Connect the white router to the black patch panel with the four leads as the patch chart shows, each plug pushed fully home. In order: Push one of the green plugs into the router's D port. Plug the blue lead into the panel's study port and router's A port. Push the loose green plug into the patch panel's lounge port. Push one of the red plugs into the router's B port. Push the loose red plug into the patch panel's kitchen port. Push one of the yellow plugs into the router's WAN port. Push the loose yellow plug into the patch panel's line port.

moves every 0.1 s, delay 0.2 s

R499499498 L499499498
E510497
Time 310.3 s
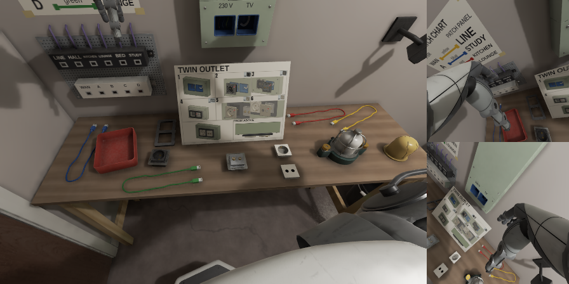C551 R578519368500600500463500593104t509490633i525612635m507613635r489613631e639527302 L447541377500600500537500407104t509510633i525388635m506387635r489387631e393519295 E478550

E535488
E569477
E601466
E620460
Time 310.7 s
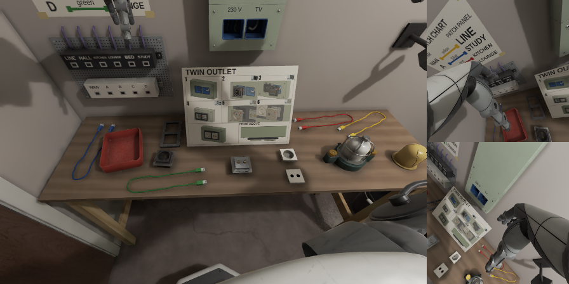C550 R587519362500600500469500595104t509490633i525612635m507613635r489613631e643527293 L456541380500600500531500405104t509510633i525388635m506387635r489387631e397519302 E482549

E620460
E601466
E567478
L499499499
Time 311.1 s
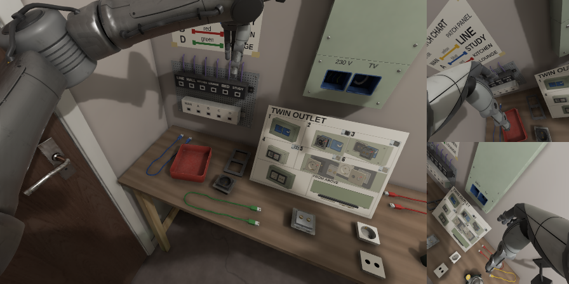C541 R637522308500600500515500599104t509490633i525612635m507613635r489613631e656530221 L528544383500600500485500401104t509510633i525388635m506387635r489387631e440522341 E509540

hold
hold
hold
hold
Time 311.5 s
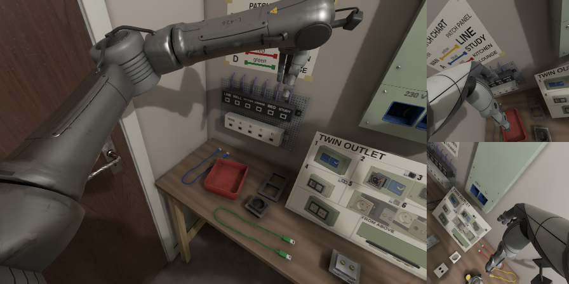C537 R648523284500600500532500595104t509490633i525612635m507613635r489613631e652531194 L554545376500600500468500405104t509510633i525388635m506387635r489387631e460523349 E519537

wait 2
Li499500500m500505500r500501500
Li496500500m499530495r499519501
Li494500500m499557473r499551488
Li493500500m500555455r500566456
Lm501531454r501545445
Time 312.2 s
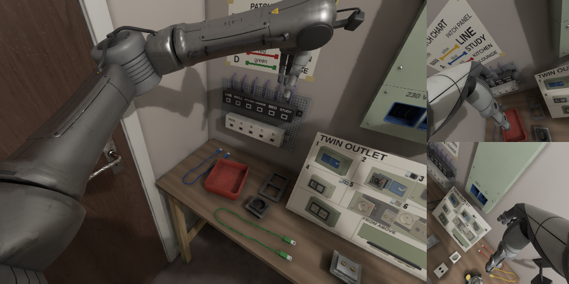C537 R648523283500600500532500595104t509490633i525612635m507613635r489613631e652531194 L554545376500600500468500405096t509510633i522387635m506408633r488399632e460523349 E519537

Lr502517459
Lr501501481
Lm500501496r501500493
hold
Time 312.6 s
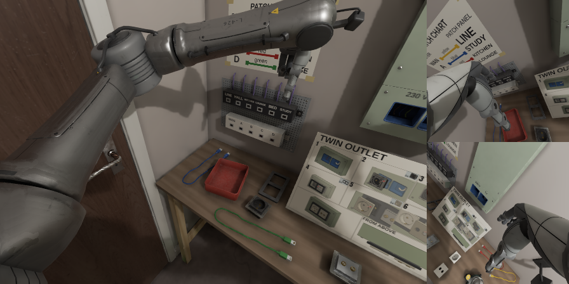C537 R648523283500600500532500595104t509490633i525612635m507613635r489613631e652531194 L554545376500600500468500405074t509510633i517388634m507452583r489457577e460523349 E519537

hold
hold
L498505496500500499500t501496501i500507502
L498511493499501497500t501493501i500510502
L497522489499501496500t502490501i500513501
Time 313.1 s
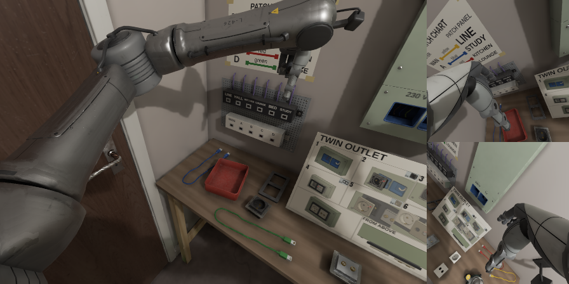C537 R648523283500600500532500595104t509490633i525612635m507613635r489613631e652531194 L554545376500600500468500405073t509510633i517388634m507453580r490457572e460523349 E519537

L496530487498501495500t502490500i500511500
L496534485498502494500t502491500i500509500
L496533485498502493500t502491500i500509500
L497526487498501495500t502491500i500510500
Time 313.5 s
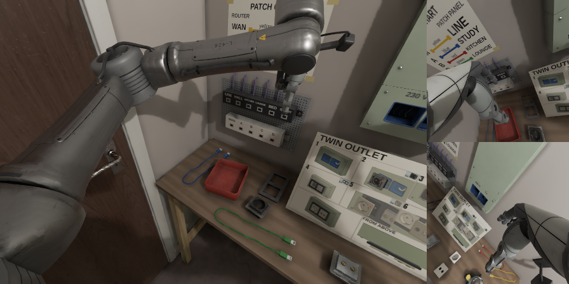C537 R648523283500600500532500595104t509490633i525612635m507613635r489613631e652531194 L554555371506600498466500406053t511498634i517404636m507453580r490457572e457530351 E519537

L498517491498501497500t502490500i500510500
L499508495499501498500t502491500i500510500
Lt502491500i500510500
L498499499t501492500i499510499
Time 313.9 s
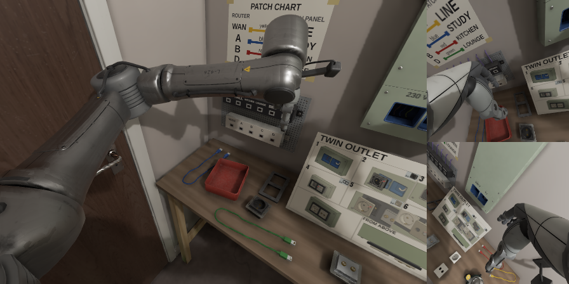C537 R648523283500600500532500595104t509490633i525612635m507613635r489613631e652531194 L554565367512599496465500406035t513486634i517416636m507453580r490457572e452539353 E519537

Lt501492500
Lt502492500i500506500
Lt500498500i500501500
L498498499t500493498i501511498m500500499r500500498
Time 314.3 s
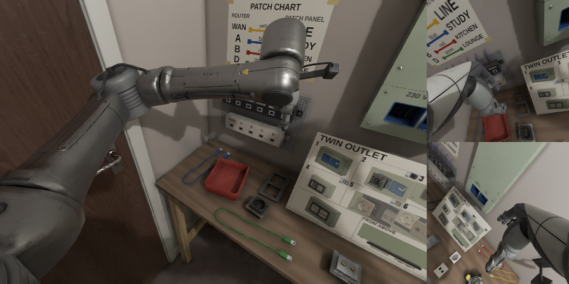C537 R648523283500600500532500595104t509490633i525612635m507613635r489613631e652531194 L554566367513599495464500407020t514476634i516426635m507453580r490457572e451540353 E519537

L497498499t500499500i500502500m500499500r500500499
Lt501497500
Lt500498501
Lt500493499i501508498
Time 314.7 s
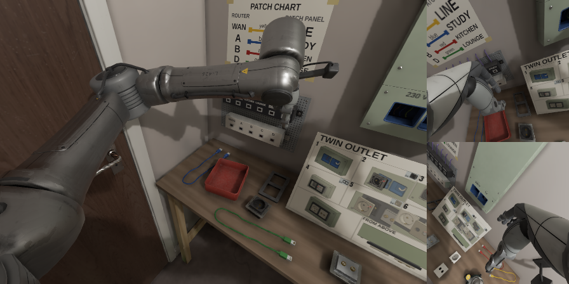C537 R648523283500600500532500595104t509490633i525612635m507613635r489613631e652531194 L553565367512599495464500407013t515471634i517432635m507453579r490457571e451540353 E519537

Lt502482495i503519494m500500497r500500497
L499500499t500500501i500498500m500500501r500500501
L499504499i498491502
L500513499499501499500t498509502m500500502
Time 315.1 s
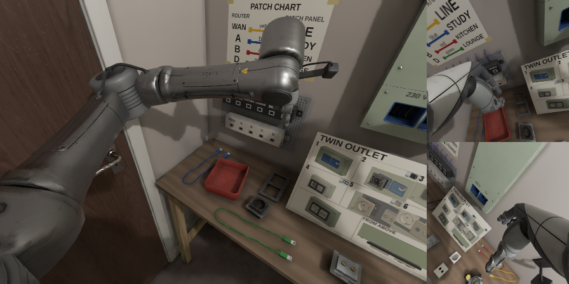C537 R648523283500600500532500595104t509490633i525612635m507613635r489613631e652531194 L553565367512599495464500407000t517460632i518443632m507453578r490457569e451540353 E519537

L501523498498503498500i499496501e500522501
L502533496497504497500e499535502
L503541494497505496500e500545500
L504549491497505495500e497555497
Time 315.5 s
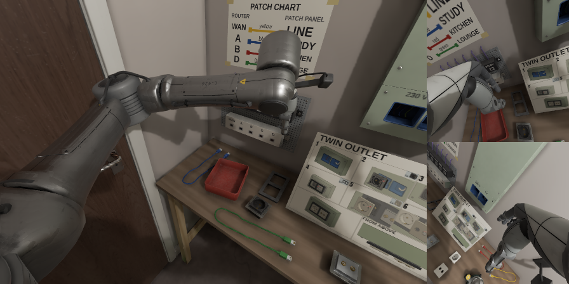C537 R648523283500600500532500595104t509490633i525612635m507613635r489613631e652531194 L554572366514599493462499408010t515468634i516431635m507453581r490457572e451544353 E519537

L503554487496506494500e495562493
L502557483495506493500e492568488
L500558480495505492500e491573481
L499557476495504491500e489575474
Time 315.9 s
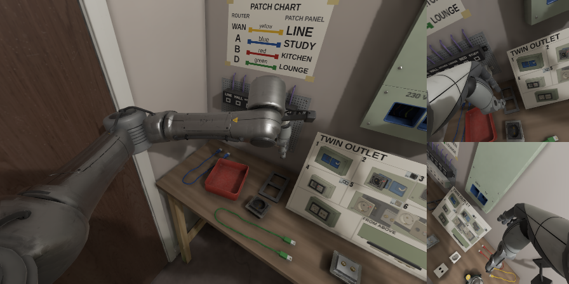C537 R648523283500600500532500595104t509490633i525612635m507613635r489613631e652531194 L557593362520597487455497411011t515468634i516430635m507453581r490457572e449565352 E519537

L497556473496503490500e487574468
L495552472496502490500e486571462
L492547471496501490500e485567456
L491541472496499490500e485561452
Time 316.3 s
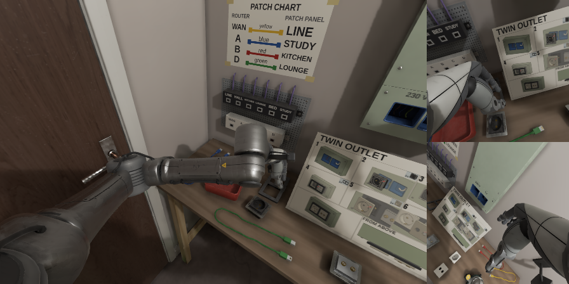C537 R648523283500600500532500595104t509490633i525612635m507613635r489613631e652531194 L557616352531593479450497414011t515468634i516430635m507453581r490457572e444595342 E519537

L490536473497498491500e486554451
L489530475498498492500e487546452
L488525478499497493500e488538454
L489520481499497494500e490530458
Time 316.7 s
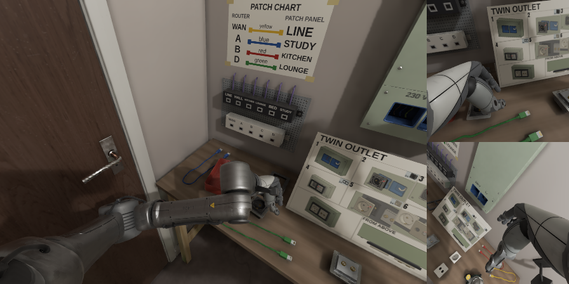C537 R649523283500600500532500595104t509490633i525612635m507613635r489613631e652531194 L554632341543587475450500413011t515468634i516430635m507453581r490457572e438620324 E519537

L491515485499497495500e492523465
L492511489499498496500e494517473
R499499499 L494507493500498498500e496511482
L496503496500499499500e499505491
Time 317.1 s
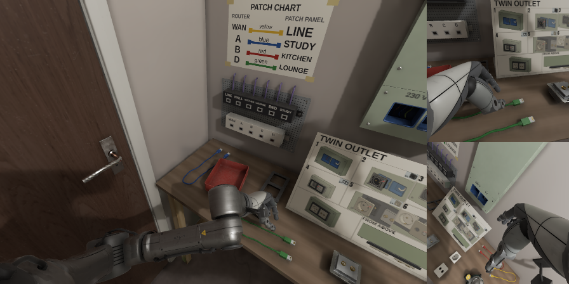C537 R649523283500600500532500595104t509490633i525612635m507613635r489613631e652531194 L551640334551583476454503411011t515468634i516430635m507453581r490457572e434633306 E519537

hold
L499499499
hold
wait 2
L503501498500500499500
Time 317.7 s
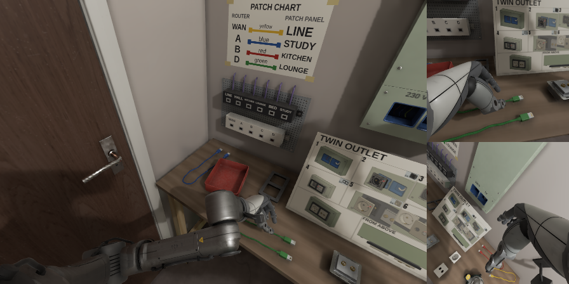C537 R649523283500600500532500595104t509490633i525612635m507613635r489613631e652531194 L550641333552582476455503411011t515468634i516430635m507453581r490457572e432636301 E519537

L508505496500501498500
L514509493499502498500
L517512492499502498500
L518512491499502497500
L516513492500501497500
